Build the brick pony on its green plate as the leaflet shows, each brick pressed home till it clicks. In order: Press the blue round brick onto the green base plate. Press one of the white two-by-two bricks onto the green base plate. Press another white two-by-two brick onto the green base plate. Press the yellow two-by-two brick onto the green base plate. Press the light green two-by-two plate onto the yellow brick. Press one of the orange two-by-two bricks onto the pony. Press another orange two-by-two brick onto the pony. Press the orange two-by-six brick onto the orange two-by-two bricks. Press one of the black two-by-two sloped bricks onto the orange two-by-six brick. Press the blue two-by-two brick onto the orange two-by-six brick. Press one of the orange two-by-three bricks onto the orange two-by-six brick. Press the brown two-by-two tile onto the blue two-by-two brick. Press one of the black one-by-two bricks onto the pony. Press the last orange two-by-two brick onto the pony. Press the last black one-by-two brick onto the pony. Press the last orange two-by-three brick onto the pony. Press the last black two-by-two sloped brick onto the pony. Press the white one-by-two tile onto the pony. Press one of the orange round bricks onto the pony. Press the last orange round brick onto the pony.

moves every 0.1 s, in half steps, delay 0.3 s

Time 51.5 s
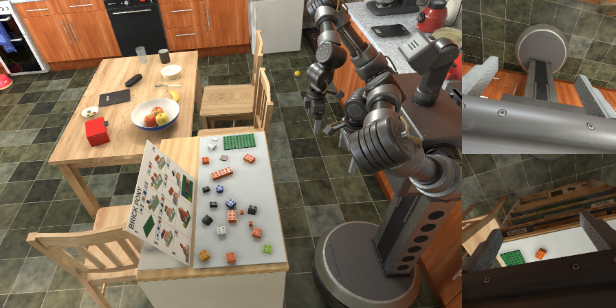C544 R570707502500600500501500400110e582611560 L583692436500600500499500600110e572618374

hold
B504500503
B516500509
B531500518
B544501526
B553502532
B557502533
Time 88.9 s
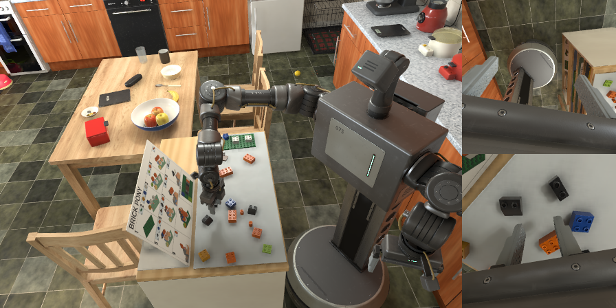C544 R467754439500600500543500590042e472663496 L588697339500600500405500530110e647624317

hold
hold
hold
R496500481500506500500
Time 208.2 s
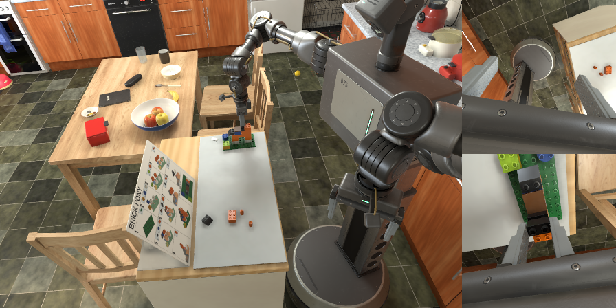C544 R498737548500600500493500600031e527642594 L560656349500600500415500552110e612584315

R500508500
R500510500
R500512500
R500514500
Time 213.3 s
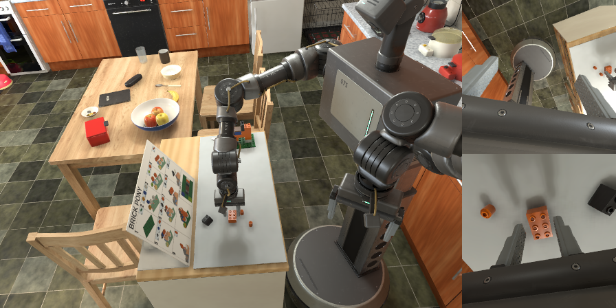C544 R482759433500600500400500502042e489655484 L560656349500600500415500552110e612584315

R500520503
R500526503
R500522500
R502516499
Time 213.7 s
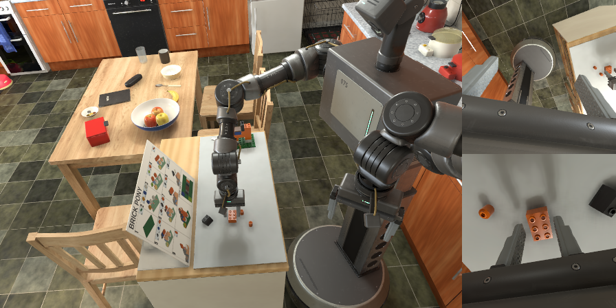C544 R483760434500600500400500502042e489656484 L560656349500600500415500552110e612584315

R500510500
hold
hold
R500498500498500501460
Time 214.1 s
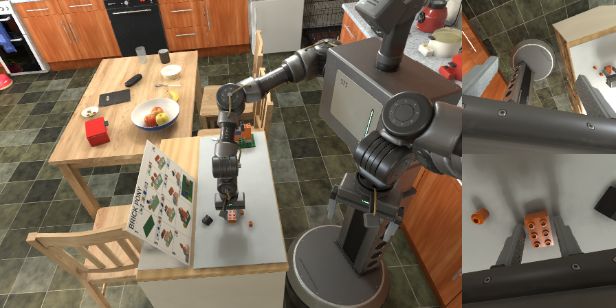C544 R482764434500600500400500502042e490659483 L560656349500600500415500552110e612584315

hold
hold
hold
hold
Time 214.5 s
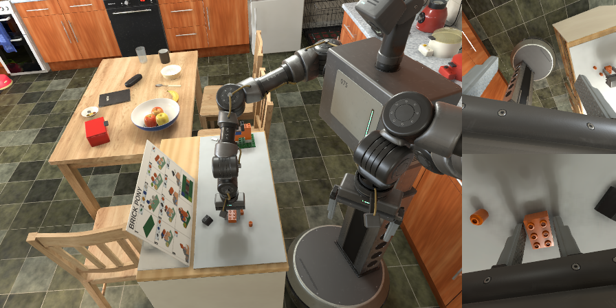C544 R482764434500600500400500502033e490659483 L560656349500600500415500552110e612584315

hold
R501476502500506500500
R502450503500512500500
R502428516500520500500
R507420532502528499500
R512426559502532499500e478448564
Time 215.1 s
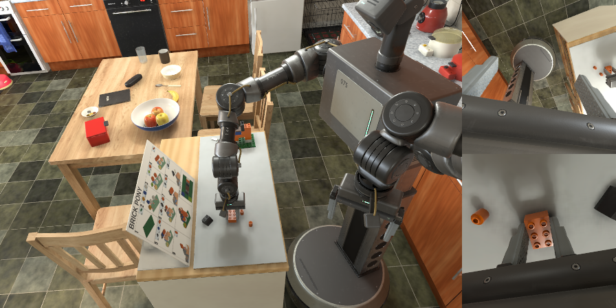C544 R483763434500600499400500503031e490658484 L560656349500600500415500552110e612584315

R516440581502534499500e480454583
R519456598500536500500
R520470607499538498500
R522478613500538497500
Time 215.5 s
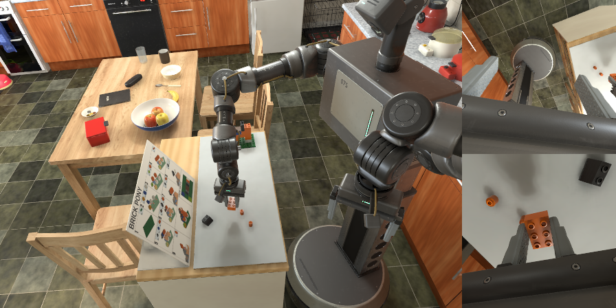C544 R484748440499600500402499521031e486648493 L560656349500600500415500552110e612584315

R521478614502538499500
R521478612502536499500
R523480610502536499500
R521480612500536500500e524482612
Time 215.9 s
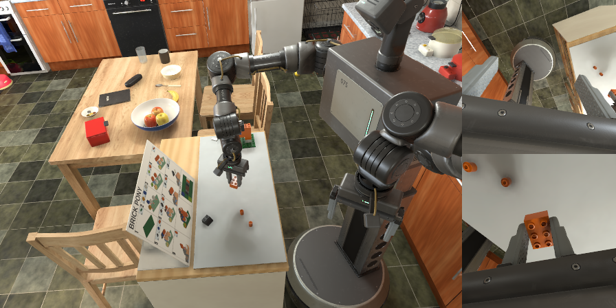C544 R488740461500600499411500546031e483644515 L560656349500600500415500552110e612584315

R521478614500538500500
R521478612500536500500
R522480613502536499500
R520478610502536499500
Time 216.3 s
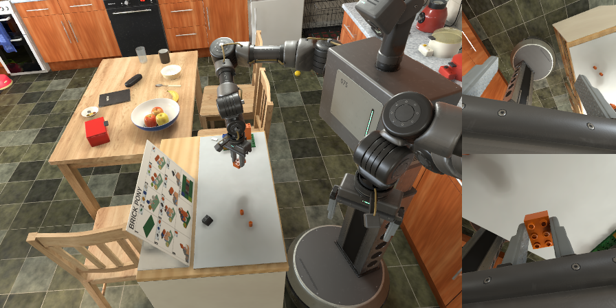C544 R492737481500600500424500565031e486641539 L560656349500600500415500552110e612584315

R521478612502538499500
R523480610500538500500
R523480610500536500500
R521480612500536500500
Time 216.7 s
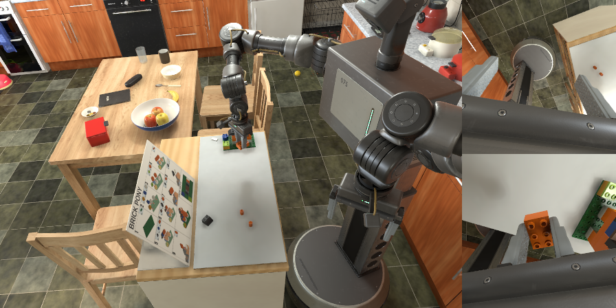C544 R496731507499600500447500585031e496638563 L560656349500600500415500552110e612584315

R520482607502536499500
R519492596502532499500
R514502579502526499500
R510518553500518500500
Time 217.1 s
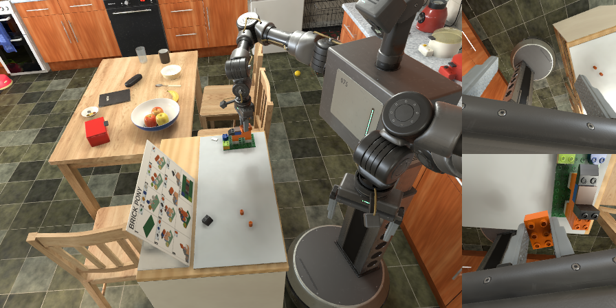C544 R501727530499600499471500596031e515638585 L560656349500600500415500552110e612584315

R504530529500514500500
R501530512
R500520503
R499510498
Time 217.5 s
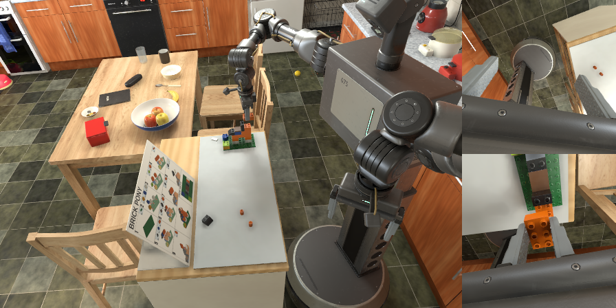C544 R504727547500600499490501599031e532640597 L560656349500600500415500552110e612584315

hold
hold
hold
hold
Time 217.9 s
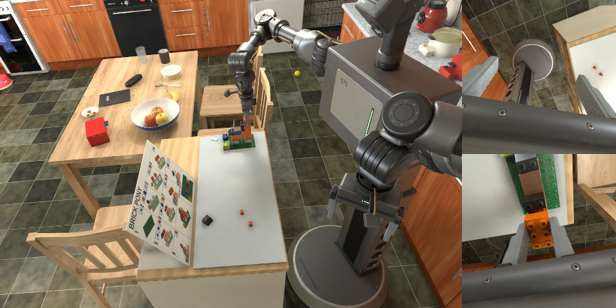C544 R504732548500600500493500600031e532641597 L560656349500600500415500552110e612584315

R500504500
R503510500
R503516500
R500520500
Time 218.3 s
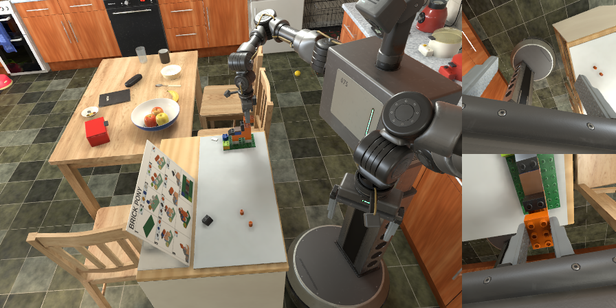C544 R504732548500600500493500600031e532641597 L560656349500600500415500552110e612584315

R498520501
R497518500
R499512498
R500508500
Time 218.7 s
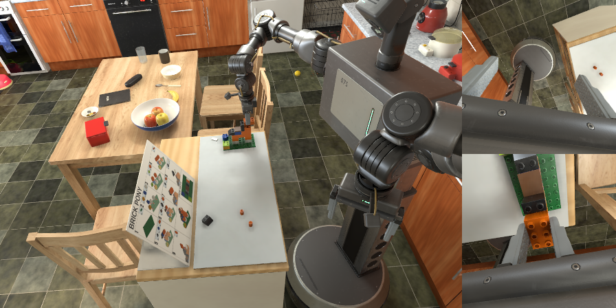C544 R504736548500600500493500600031e532642597 L560656349500600500415500552110e612584315

R500508500
R500512500
R500518500
R500522500
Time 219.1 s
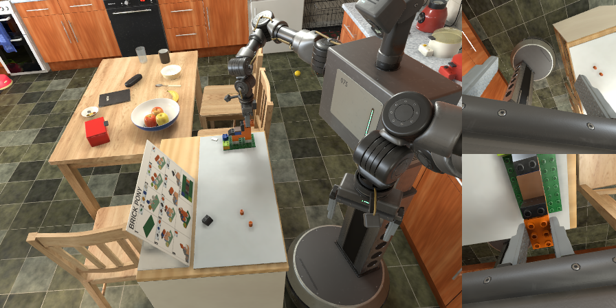C544 R504738548500600499493501600031e531643596 L560656349500600500415500552110e612584315

hold
hold
hold
R501510502
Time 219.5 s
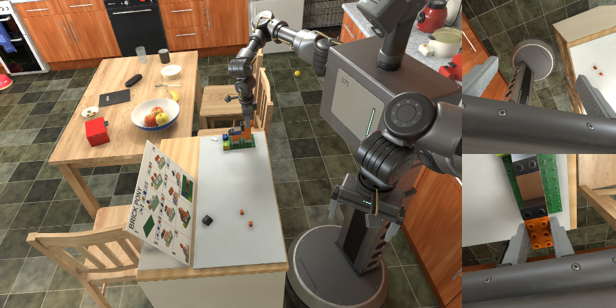C544 R504739548500600500493500600031e530643596 L561656349500600500415500552110e612584315

R501504502499500498511
R501502502
hold
hold
hold
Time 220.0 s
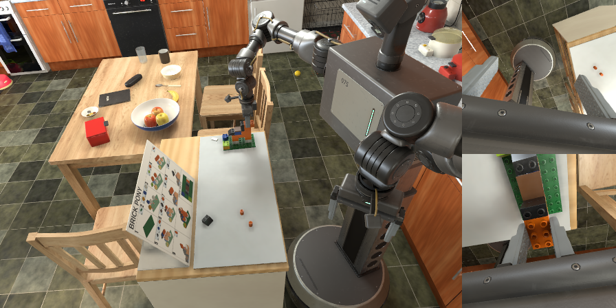C544 R504739548499600500493500600031e530643596 L560657349500600500415500552110e612584315

hold
hold
hold
R500478500
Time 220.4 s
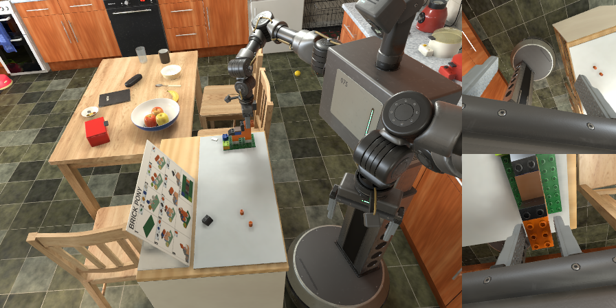C544 R504739549500600500493500600042e530643596 L560656349500600500415500552110e612584315

R499458496
R492456479501504502500
R485470456500510500500e455482474 Le501500502
R470488427500514500500
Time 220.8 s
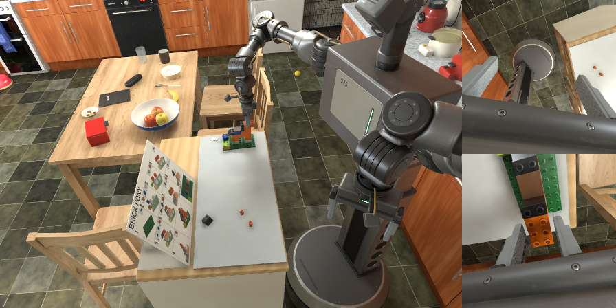C544 R504736548500600500493500600042e531643596 L560656349500600500415500552110e612584315

R459502406500516500500
R456516395502518499500
R457520392500520500500
R458522391500520500500
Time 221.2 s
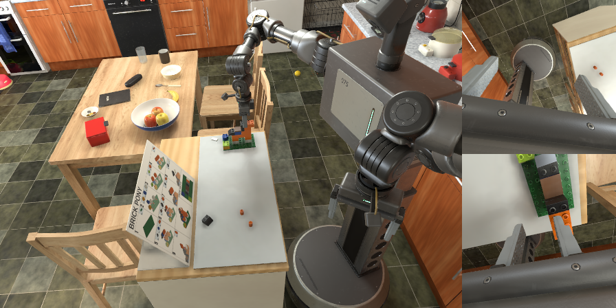C544 R500731538499600500500500600042e523639591 L561656349500600500415500552110e612584315

R460522393500518500500
R460520393498518501500e432508396
R458522394498518501500e441508392
R456520395500518500500
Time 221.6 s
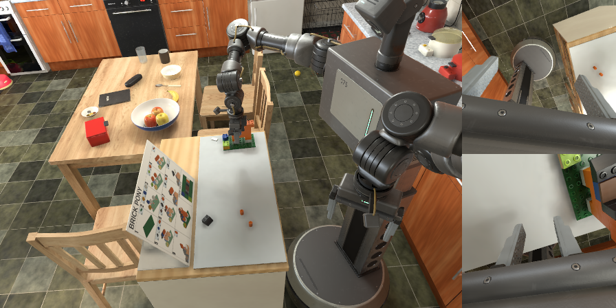C544 R491736516500600501514499599042e502640571 L560656349500600500415500552110e612584315

R457520392500518500500
R458522394498520501500
R459522396498520501500
R459520396498518501500
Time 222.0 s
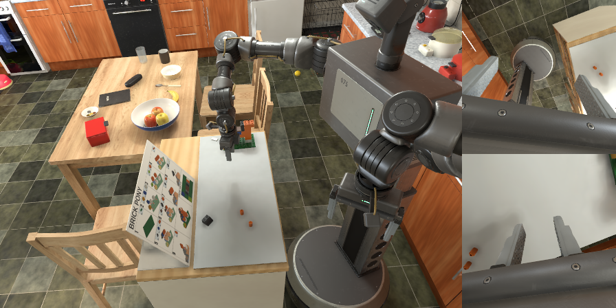C544 R482740493500600501527499596042e490642549 L560656349500600500415500552110e612583315

R458520391498518501500
R457520392500518500500
R458522394500518500500
R457522392498518501500
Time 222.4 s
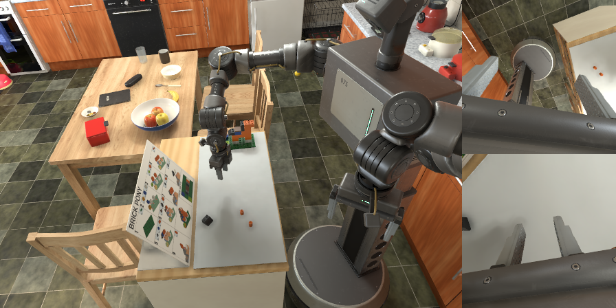C544 R475744474500600500538500592042e484647527 L560656349500600500415500552110e612583315

R459522396500518503500
R462524406501518502500
R466528418501516502500
R474534439498512501500
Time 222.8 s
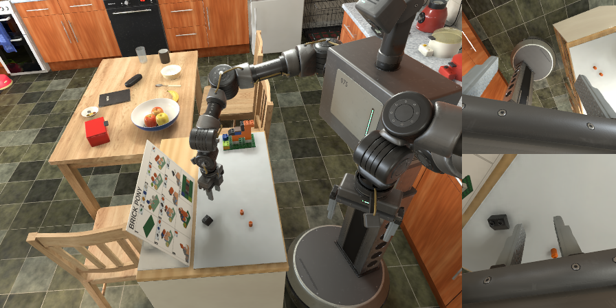C544 R466749452501600500550500587042e484652503 L560656349500600500415500552110e612583315

R482534459498508501500
R488528481500506503500
R494520495
R497510502
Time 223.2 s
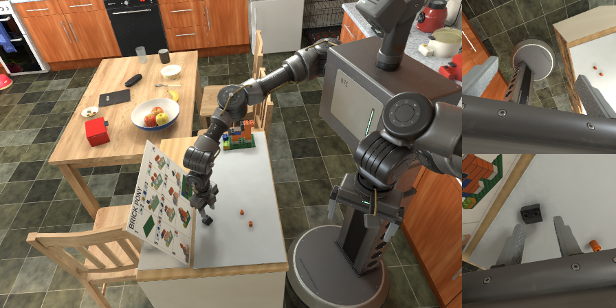C544 R459755433501600500560500580042e492658479 L560656349500600500415500552110e612583315

R498504501500500500500
R500500500
hold
hold
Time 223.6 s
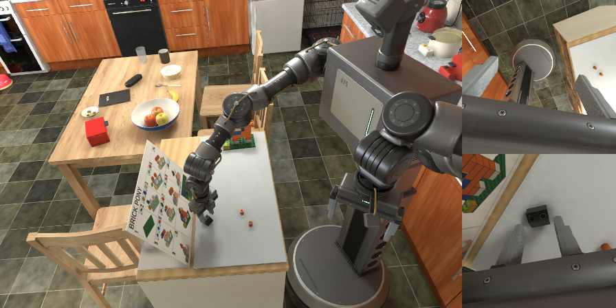C544 R458759432500600500562500579042e495662473 L560656349500600500415500552110e612583315

R500510500
R500522500
R503530500e510520487
R500528500
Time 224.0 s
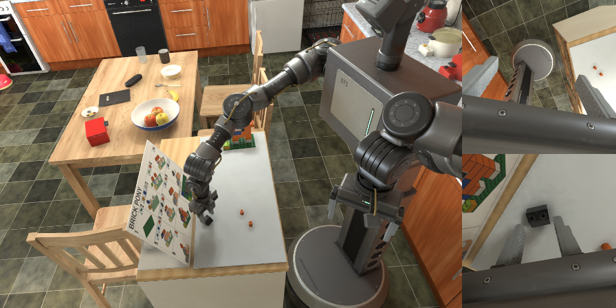C544 R458759432500600500562500579042e496663472 L560656349500600500415500552110e612583315

R500520500
R500512500
hold
hold
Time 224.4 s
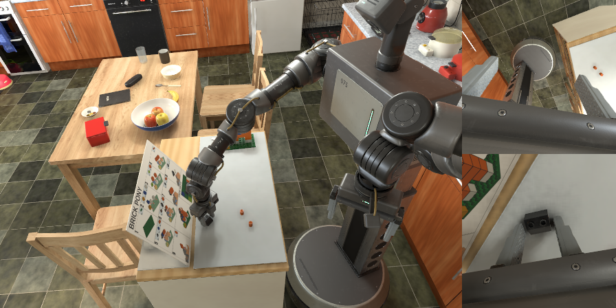C544 R458765432500600500562500579042e498666470 L560656349500600500415500552110e612584315

R500500500
R500500500500500500460
hold
hold
hold
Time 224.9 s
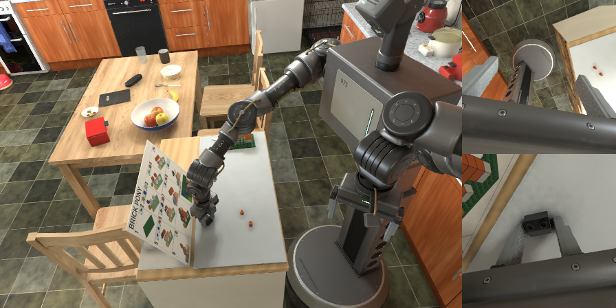C544 R458766432500600500562500579042e499668469 L560656349500600500415500552110e612584315

hold
hold
hold
hold
R502480506500508500500
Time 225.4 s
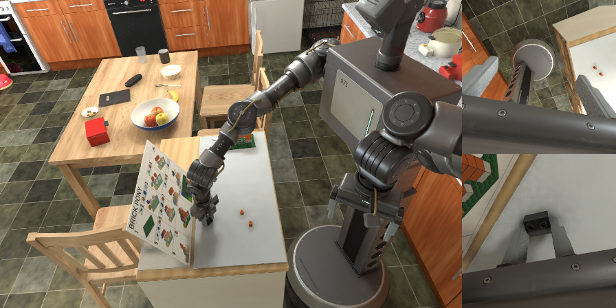C544 R458766432500600500562500579031e499668469 L560656349500600500415500552110e612584315

R505460516500516500500
R510450533500528500500
R517456550499536498500
R520460563499540498500
R522466566499540498500
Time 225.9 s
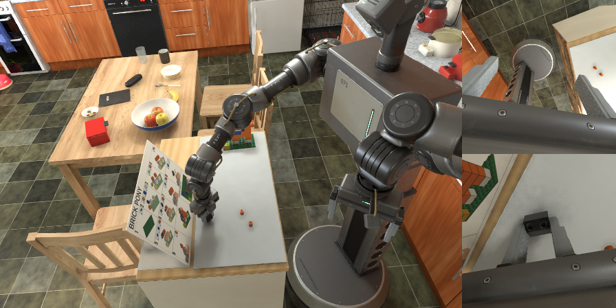C544 R459761434499600500568500574031e495664474 L560656349500600500415500552110e612584315

R522472566500540500500
R523476568502540499500
R523476568502540499500e489484578
R523476568500540497500e490470573
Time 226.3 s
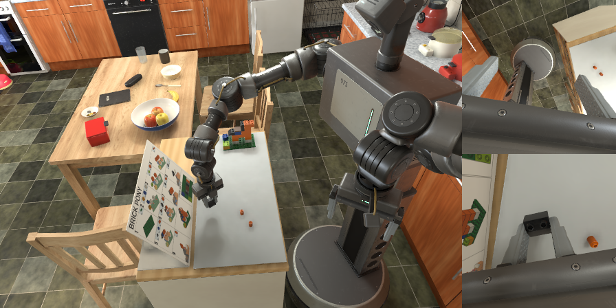C544 R463753446499600499586501552031e487660494 L560656349500600500415500552110e612584315

R523476568499540498500e492468573
R523476568499540498500e497470572
R523476568500542500500e501476572
R522474566502540499500e504472565
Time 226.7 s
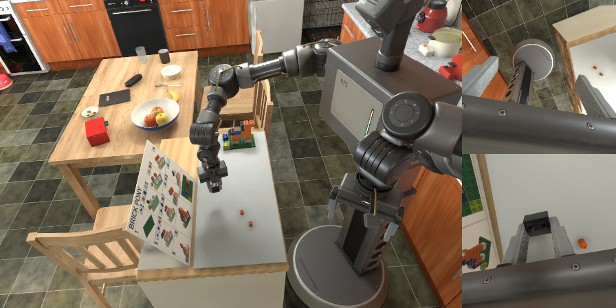C544 R467748460499600500597501525031e484656511 L560656349500600500415500552110e612584315

R523476568502540499500e505464564
R520474567499540498500
R523476568499540498500
R523474568500540500500e514472562
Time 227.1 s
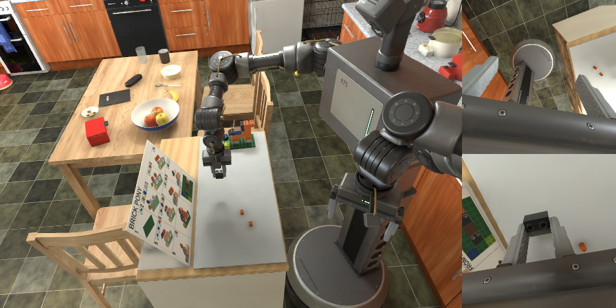C544 R472743474499600500600501497031e484651526 L560656349500600500415500552110e612584315

R522476569502540499500e517466560 Le499500498
R520476567502540499500e520476563
R522476566499542498500e527486570 Le499506498
R523474568500540500500e530484570
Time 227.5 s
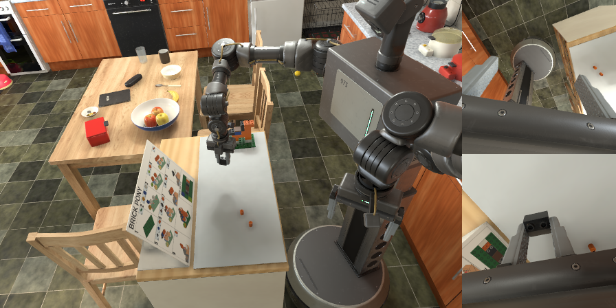C544 R476737488499600500595501468031e487645541 L560656349500600500415500552110e612584315

R520474567500540500500e531472564
R523478568502540499500e531472562
R522476563499540498500e537480560
R520476560500536500500e538484557
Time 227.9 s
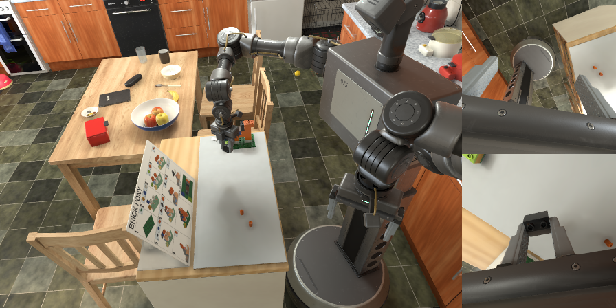C544 R481732502499600500582500442031e492640554 L560656349500600500415500552110e612584315

R517482550502530499500e532492549
R512486536502522499500
R506494521500512500500
hold
